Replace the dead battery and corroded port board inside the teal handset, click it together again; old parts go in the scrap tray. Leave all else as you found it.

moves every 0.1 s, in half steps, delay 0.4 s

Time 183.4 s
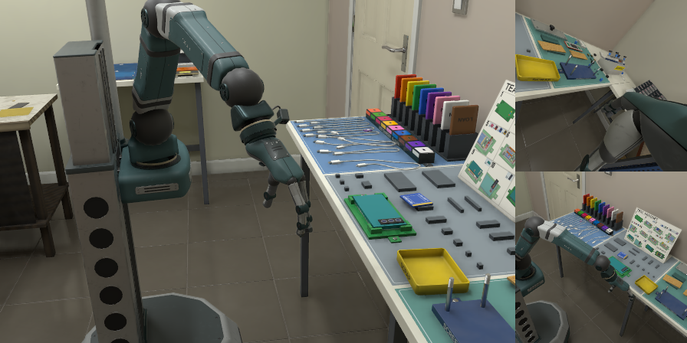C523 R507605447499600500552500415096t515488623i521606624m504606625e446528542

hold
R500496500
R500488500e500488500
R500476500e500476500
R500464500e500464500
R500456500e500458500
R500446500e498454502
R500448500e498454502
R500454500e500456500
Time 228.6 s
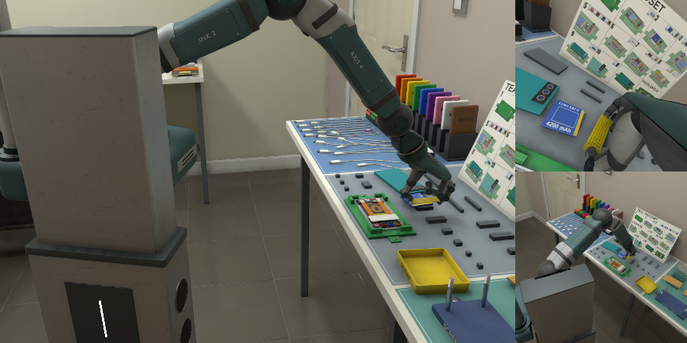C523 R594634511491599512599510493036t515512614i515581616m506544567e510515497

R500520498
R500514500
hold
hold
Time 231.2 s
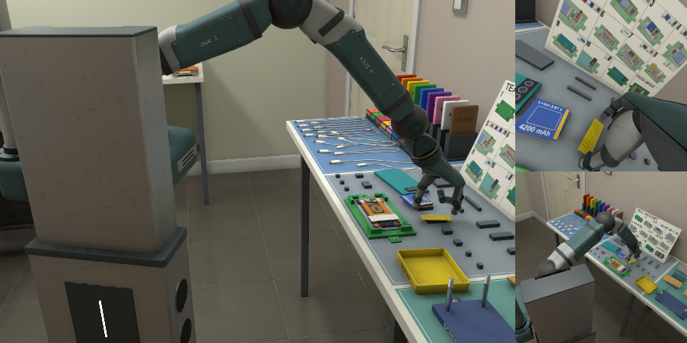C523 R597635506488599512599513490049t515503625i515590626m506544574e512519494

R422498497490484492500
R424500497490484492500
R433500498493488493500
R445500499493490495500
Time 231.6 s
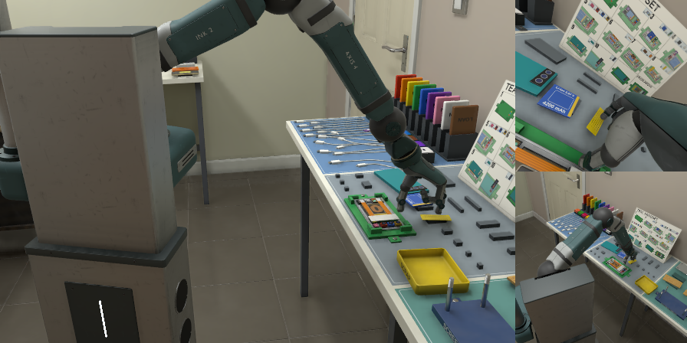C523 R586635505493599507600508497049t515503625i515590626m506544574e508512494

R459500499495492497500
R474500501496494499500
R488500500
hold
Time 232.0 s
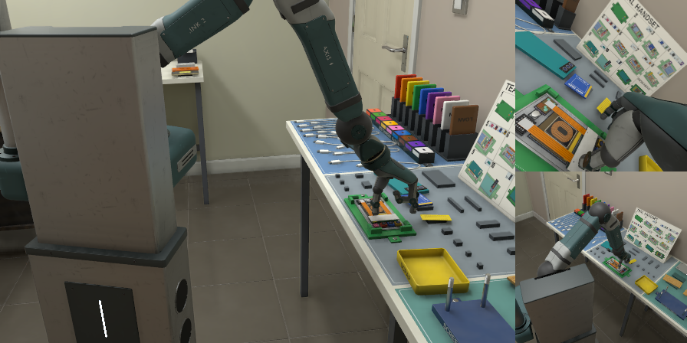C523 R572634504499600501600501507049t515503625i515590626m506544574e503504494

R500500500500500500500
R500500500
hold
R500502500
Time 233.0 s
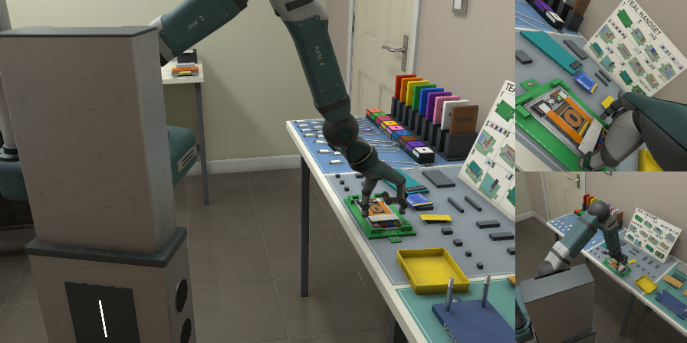C523 R567635504500600498599500511049t515503625i515590626m506544574e502502495

R500504500t500503493i500497492
Rt500504497i500498499
Rt500510498i501491499m500500498
Rt498502497i500499498m500499500
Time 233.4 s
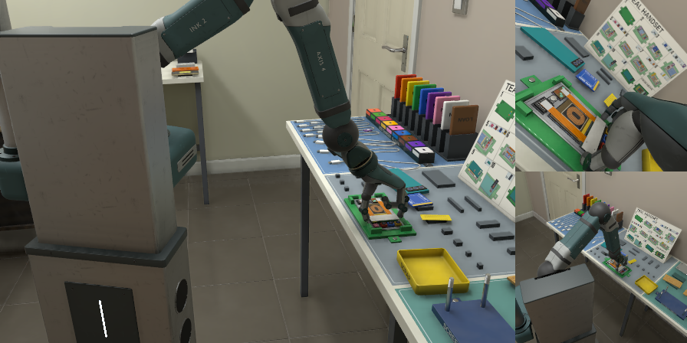C523 R567638504500600498599500511042t515507621i515586620m506544574e503505495

Rt499499497
Rt500497497i500502497m500500501
Rt501496502i500506506
R500496500t501494508i500506508
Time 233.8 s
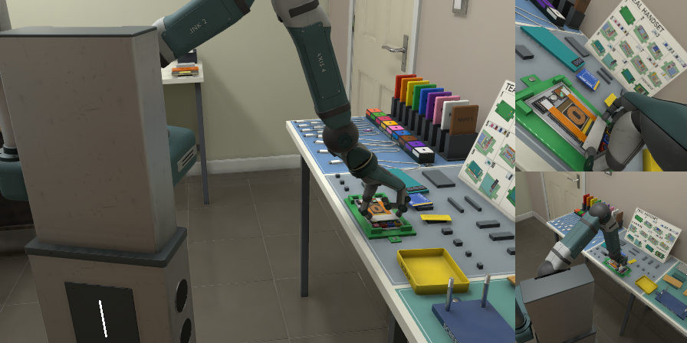C523 R567638504500600498599500511035t515513616i515581617m506544573e504505495

R500490500i500504507
R500484500
R498480500
R498480500
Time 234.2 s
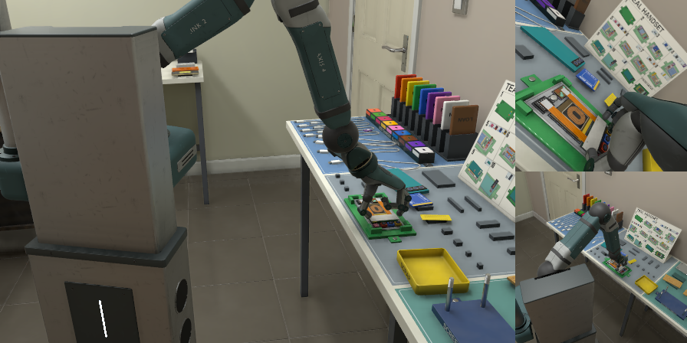C523 R567638504500600498599500511041t515509614i515586617m506543574e504505495

R500480500
hold
hold
R500500500
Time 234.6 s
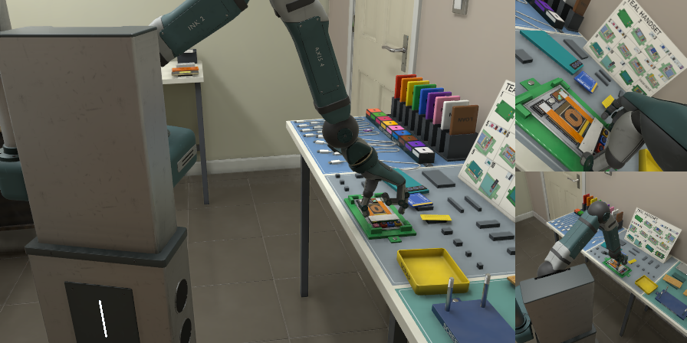C523 R567635504500600498599500511045t515505621i515588622m506544574e502503495

Rt499500500
hold
Rt500498501i501503501m500500504
Rt501494502i502509503m499503520
Rt501488503i504513503m498524542
Rt503485501i505510502m498555545
Rt502490500i504508499m499553530
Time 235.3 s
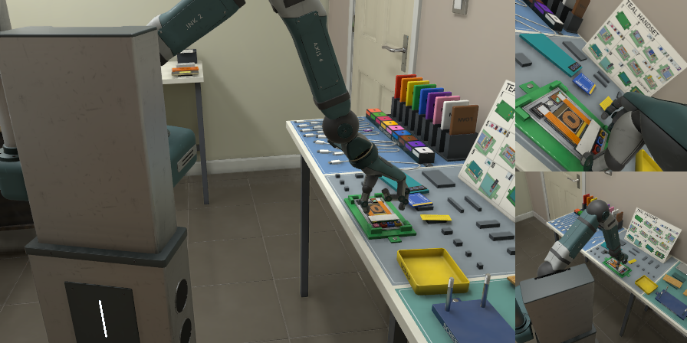C523 R567633504500600498599500511045t515505621i515588622m506544574e501501495

Rt499494499m500540510
Rm500519500
hold
Rm500504500
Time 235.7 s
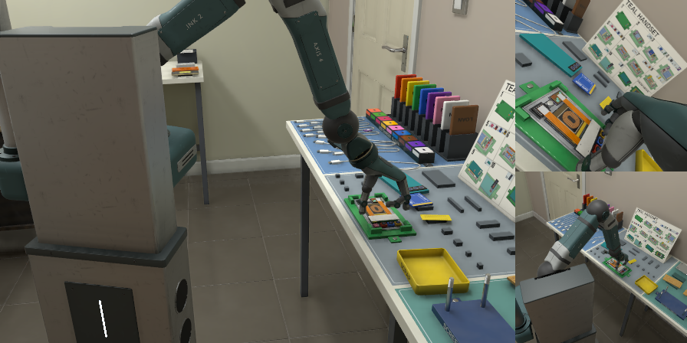C523 R567633504500600498599500511074t516494624i519601625m504564616e501501495

hold
hold
hold
hold
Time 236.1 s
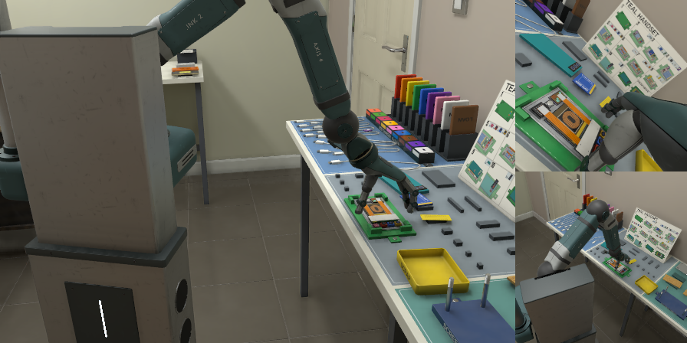C523 R567633504500600498599500511096t515488623i521605624m504605625e501501495

R500506502t500509502i500490502m500489500
R498510502m500488500
R498510502t500508501i500491501m500489500
Rt500505500i500495500
R500506500m500497500
R500512500t500504500
R500514500t500504501i500497501m500498500
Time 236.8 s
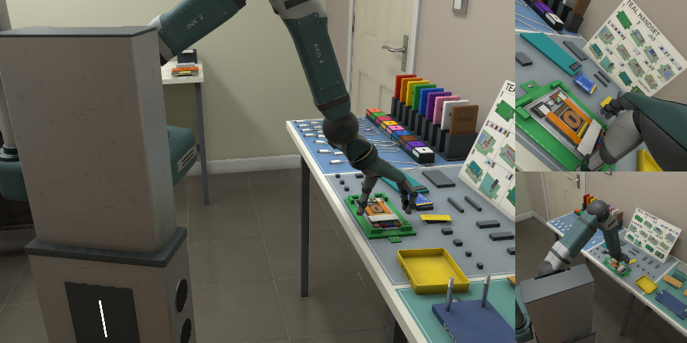C523 R567634504500600498599500511089t515494624i521598625m504598626e501502495

R500510500t500502500i501500500m500500499
R500506500t500503500i500497500m500499500
R500504500t500507500i500495500m500497500
Rt500498500i500501500m500500501
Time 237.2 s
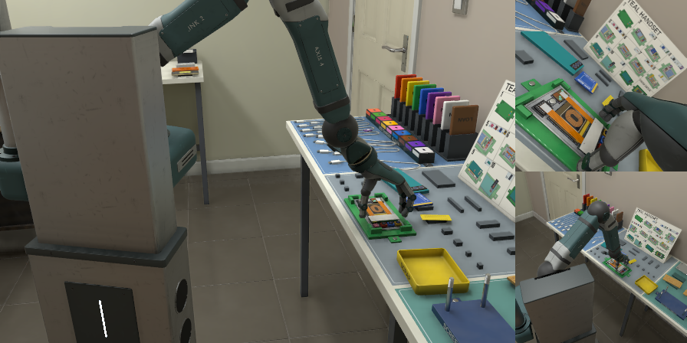C523 R567636504500600499599500511079t515499625i521593625m504593626e502503495

Rt500497500m500501500
R500500500t500502500i500497500m500495500
Rt500502500i500497500m500495500
Rm500495500
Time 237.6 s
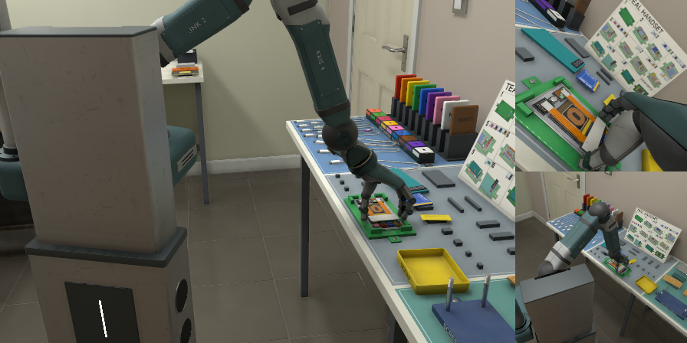C523 R567637504500600499599500511072t515504625i521590626m504592625e503504495

Rt500501500i500497500m500495500
Rm500495500
Ri500497500m500500499
Rt500502500i500496500m500501500
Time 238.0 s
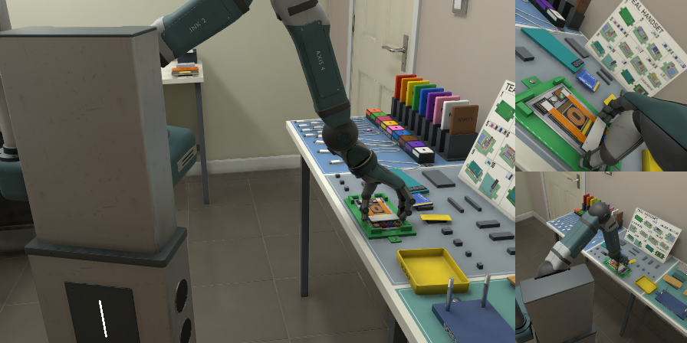C523 R567638504500600499599500511069t515504625i521588626m504588626e503504495

Ri500501500
Rt500502499
hold
Rt500503500i500501500
Rt500505500i500501500
Rt500505500
Rt500506500i500497500m500498500
Rt501516499i500490500m500493499
Rt501527496i500483499m500489498
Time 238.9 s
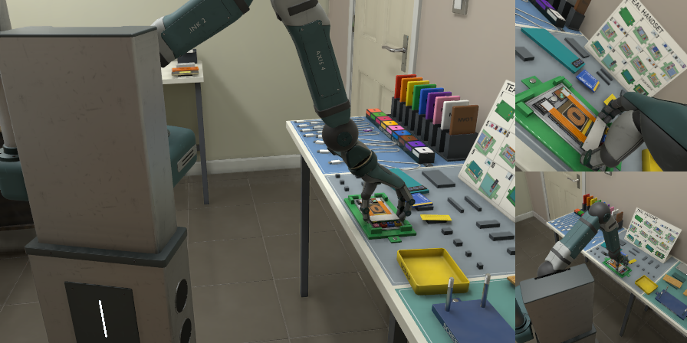C523 R567638504500600499599500511064t515508624i521587626m504587626e503504495

Rt502529495i500482498m500489498
Rm500489498
Rt501523497i499486499m500491499
Rt501518498i500490499m500492499
Rt501513499i500493500m500494500
R500502500t501511499i500494500m500495500
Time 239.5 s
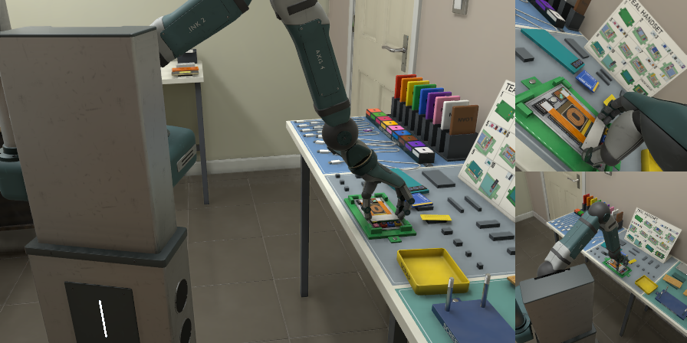C523 R567637504500600499599500511056t515512624i521584626m504584625e503504495

R500494500t500504500i500499500m500499500
R498486500t500496500i500504500m500504500
R498478500t500491500i500507500m500506500
R500480500
R500490500
hold
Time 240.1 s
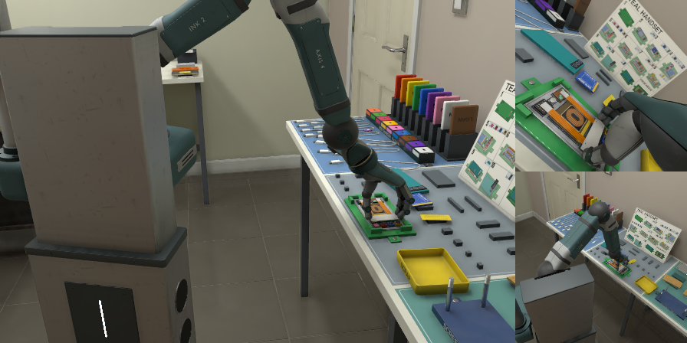C523 R567636504500600499599500511054t515513625i521583626m504583626e503503495

Rm500501500
hold
Rm500500499
Rt500496500i498505500m500488496
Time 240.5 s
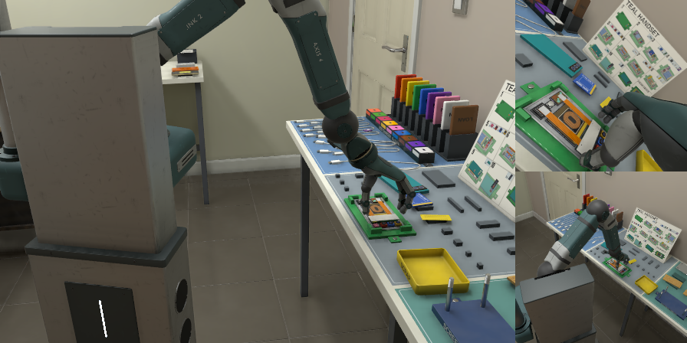C523 R567633504500600499599500511069t515505625i521589626m504588626e501501495

Rt500490500i496511500m501465480
Rt500486499i495513499m502459462
Rt500487498i496510498m502469459
hold
Ri499502499
Rm500498493
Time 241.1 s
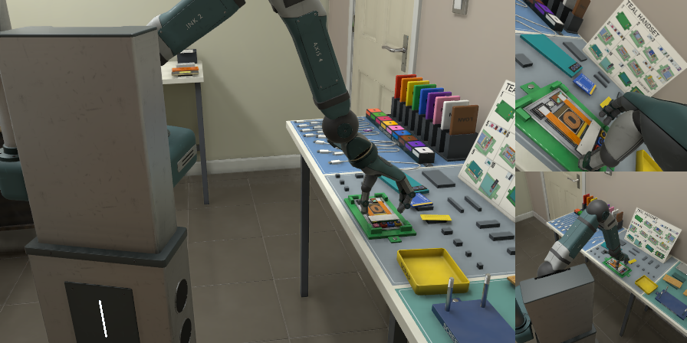C523 R567633504500600499599500511069t515500625i519595626m504574620e501501495

Ri500502499m500500495
Rm500500496
hold
hold
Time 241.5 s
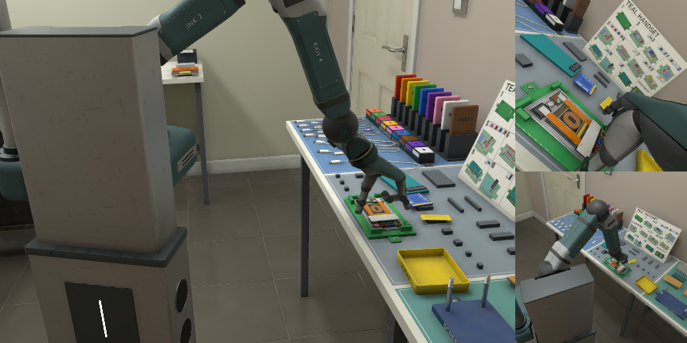C523 R567633504500600499599500511071t515488623i516604624m506544580e501501495

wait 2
R498504498502502498500t500516501i499489500
R493508497503504495500t500517499
R487514496503504493500t500516496i500489499
R485516495503504491500t500511490i500490489
R487514496503504493500t501512484i501488482
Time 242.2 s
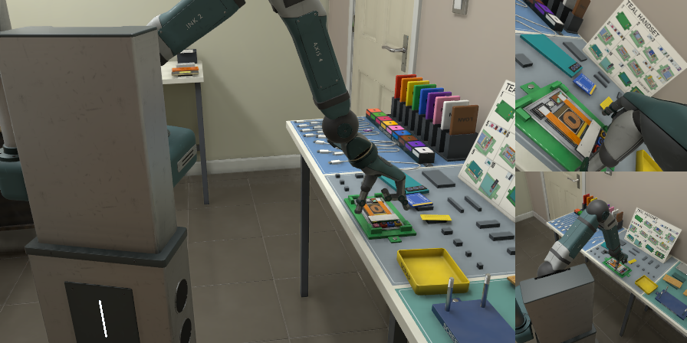C523 R567633504500600499599500511070t515488623i516602625m506543575e501501495

R491510497503504495500t500506491i501490484
R496506499t500506492i500498493
R498502498500500498500t499501499i499501501
Rt500505498i500497501m500500498
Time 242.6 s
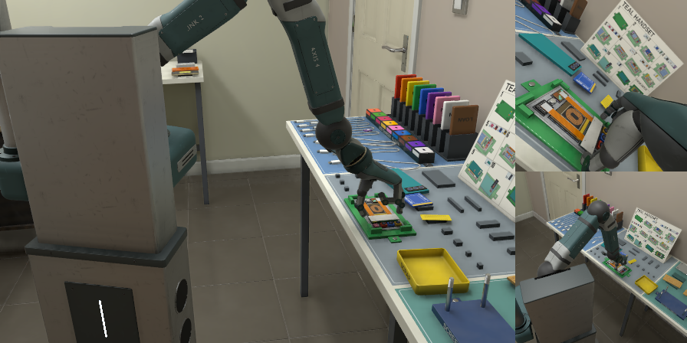C523 R565635503504600501600496508043t515507620i515587623m506543575e502502494

Rt500500501i501498499m500500499
Rt500503500i501495498m500500498
Rt500505499i501494497m500500497
R500502500t501500498i500501499m500500501
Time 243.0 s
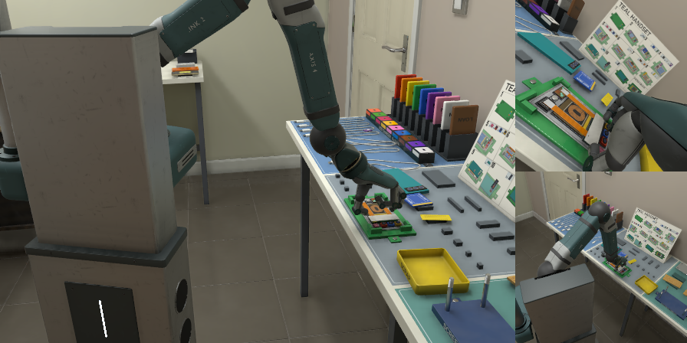C523 R564637503507600502600493506031t516516608i516579609m506543575e503503494

R500510500
R502518500t500497499
R504520501
R506516501i500501500
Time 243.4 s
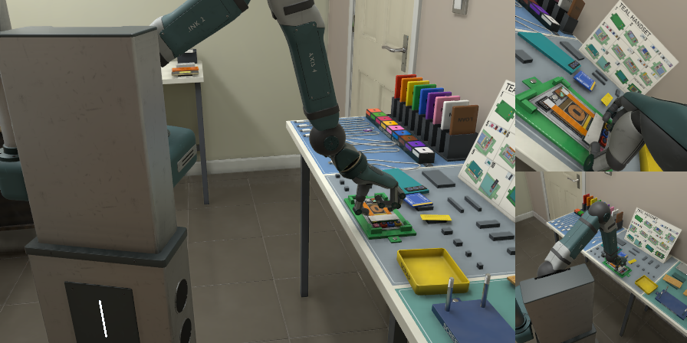C523 R564637503507600502600493507025t516518608i517574608m506543572e503503494

R508508501t500499500
R508502501
R508498501500500502500
hold
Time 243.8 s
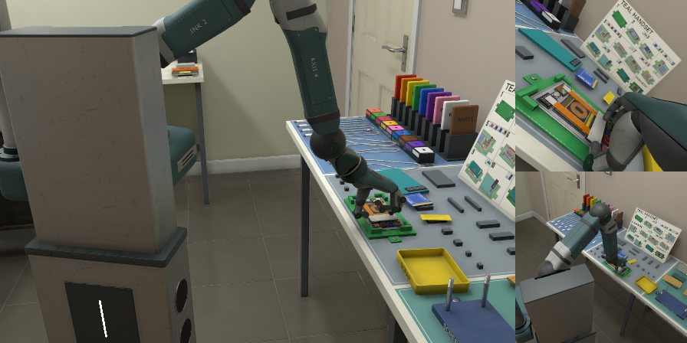C523 R564640503507600501600493507028t516517607i516577607m506543574e504506494

R506500501
hold
hold
R504498499t500502499
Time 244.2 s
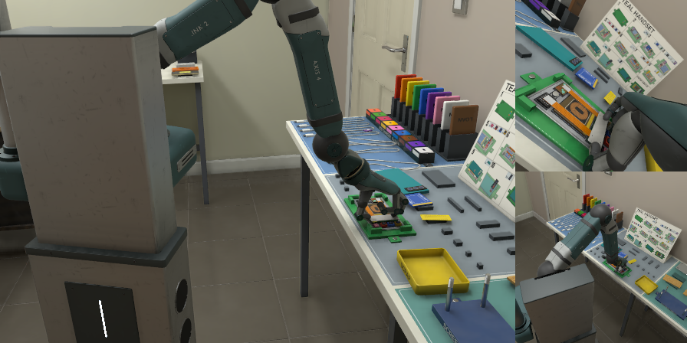C523 R566641503506600502600494507029t516516607i516577607m506543574e505507494

hold
R504496499
R504494501t500502499
R504494501
R500496500
R500496500t500499500
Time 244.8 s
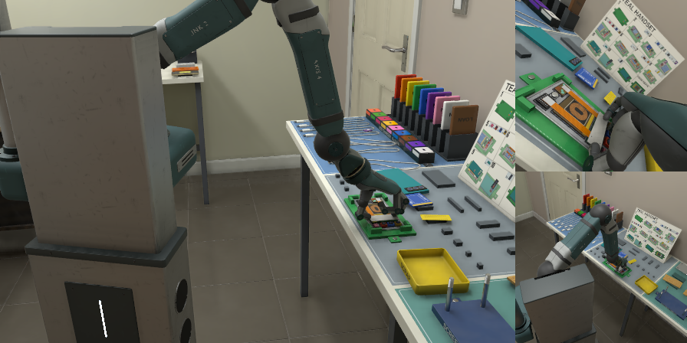C523 R566641503506600501600494507030t516516607i516577607m506543574e505507494

R500496500
hold
hold
hold
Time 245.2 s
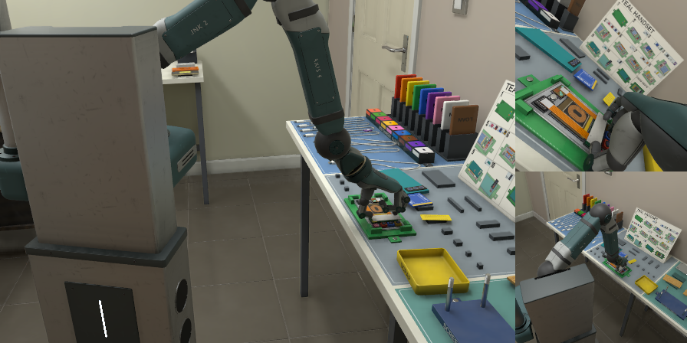C523 R566639503506600502600494507028t516518606i516577607m506543574e505506494

R502494500500500502500t499494508i499507510
R504490499499500504500t499492511
R506490501499500508500
R506494501498498511500i500503503
R507496503498498511500i500502502
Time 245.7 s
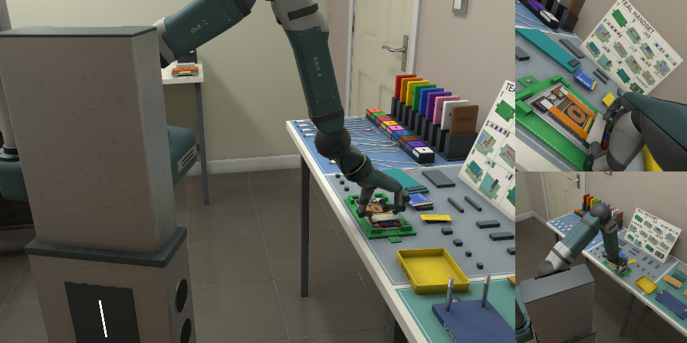C523 R566639503506600502600494507029t516517607i516577608m506543574e504506494

R507496503498498511500t500499501
R506496501500500510500
R508494501500500510500t500499500
R506496501499498508500
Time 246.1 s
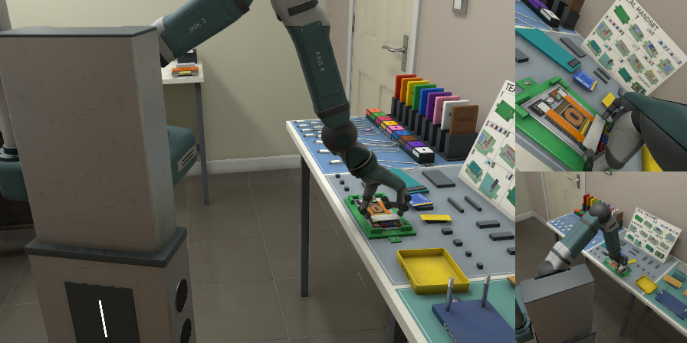C523 R567637503500600501600500507041t515509617i515585618m506543574e503504494

R507496503499498506500
R502498502499500504500
hold
hold
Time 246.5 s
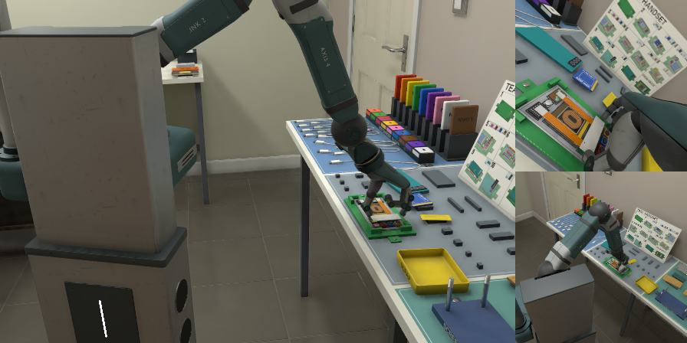C523 R569636504493600500599507508042t515508618i515586619m506543574e503504494

R502506500500500500500
R502512500
R500514500
R500512500
R498508500
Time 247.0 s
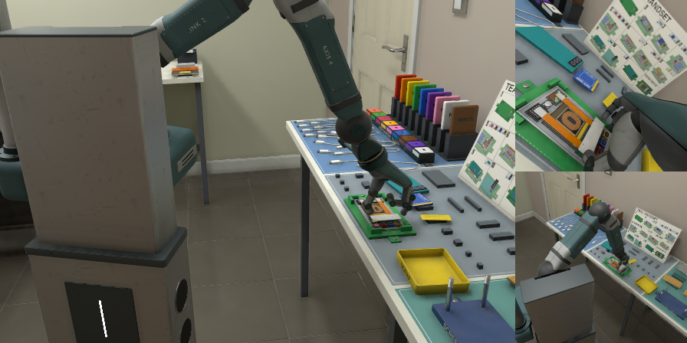C523 R569636504490600499599510508042t515508618i515586619m506543574e503504495

hold
hold
Rt500502497i500496494
Rt500503499i500498500
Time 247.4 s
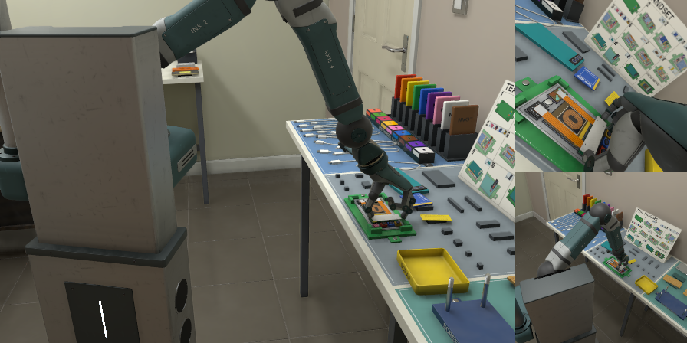C523 R569639504490600499599510508042t515508618i515586619m506543574e504506495

R500502500t500504499i500497500m500500498
Rt500503499i500498500m500500497
Rt500500499i500500499m500500501
Rt500501500i500499499m500500499
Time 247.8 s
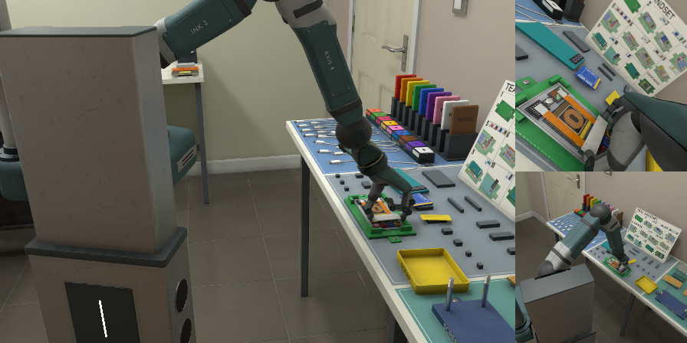C523 R569639504490600499599510508041t515508617i515585618m506543574e505506495

Rt500501500i500499500m500500498
hold
Rm500500497
hold
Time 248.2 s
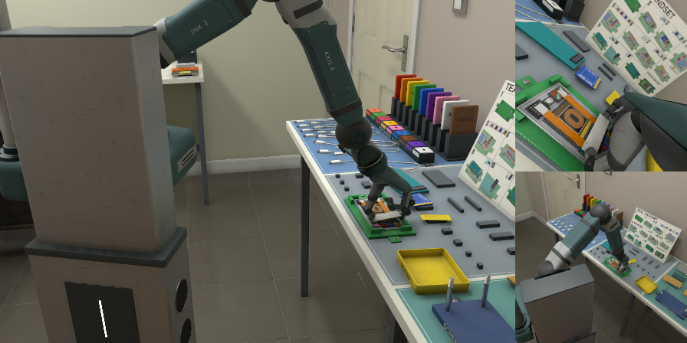C523 R569639504490600499599510508036t515511615i515582616m506543572e505506495

Rm500500498
hold
hold
R500496500
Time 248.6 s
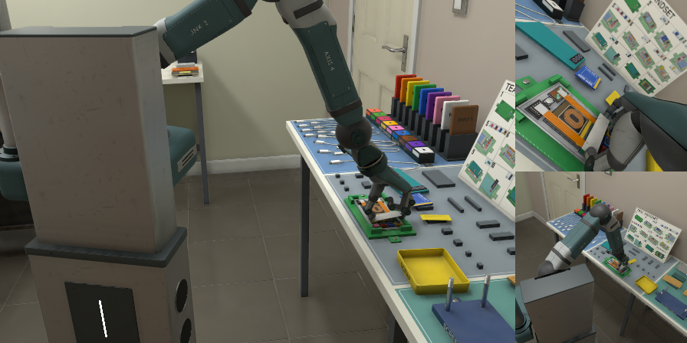C523 R569639504490600499599510508036t515512616i515582617m506543570e505506495

R500492500
R500488500
R500484498
R500480500
R500478500
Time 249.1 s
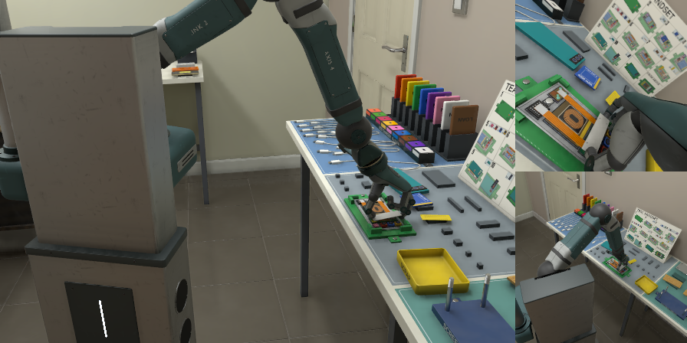C523 R569639504490600499599510508036t515512616i515582617m506543568e505506495

R500486500
hold
hold
R511500496
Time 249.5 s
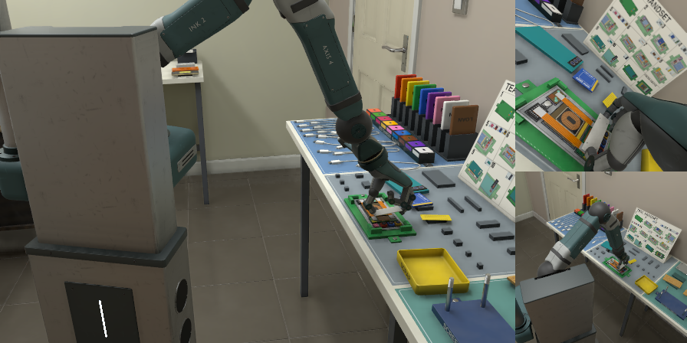C523 R569635504490600499599510508036t515512616i515582617m506543568e503504495

R525500490500502502500
R542500483500504502500
R553500479500504502500
R561500475500506502500
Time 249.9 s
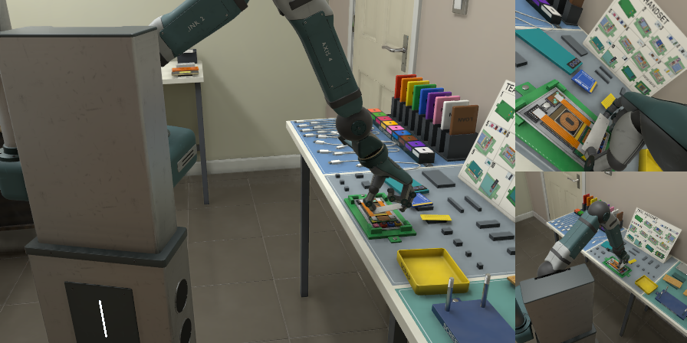C523 R569634504490600499599510508036t515512616i515582617m506543568e502503494

R562500473500506502500
R564500473500506500500
R564500473500504500500
R562500473500504502500
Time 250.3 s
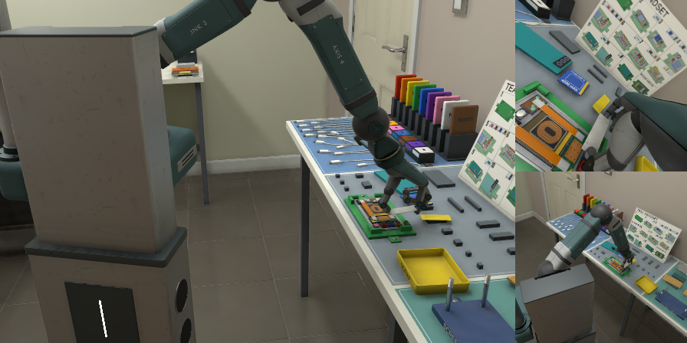C523 R578634500489599499599511505036t515512616i515582617m506543568e505506493

R560502473500504502500
R547514480500504500500
R530524487
R513528494
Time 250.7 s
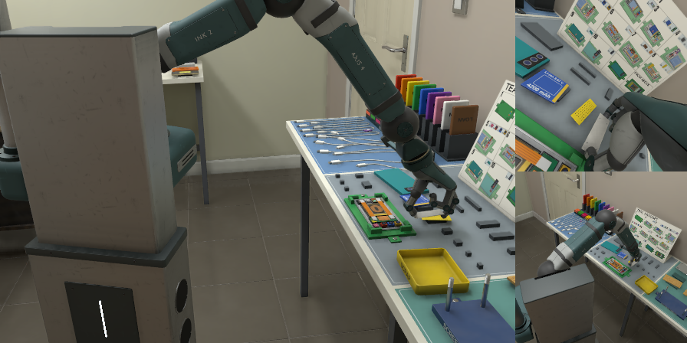C523 R592634495487599500599513502036t515512616i515582617m506543568e509513490

R504524497
R500518500
R500514500
hold
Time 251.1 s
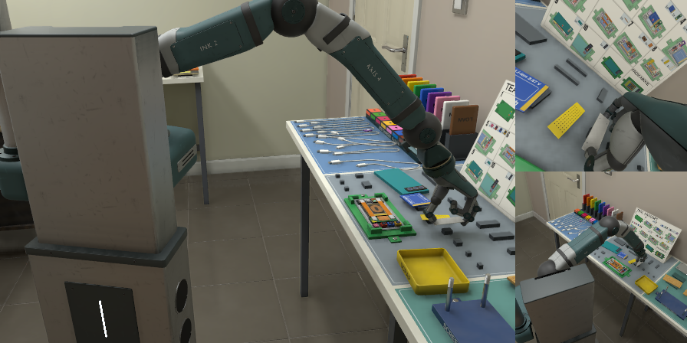C523 R600638491486599500599514499036t515512616i515582617m506543568e513522488

hold
hold
R500498500
R500496500t500499502i500501502m500500501
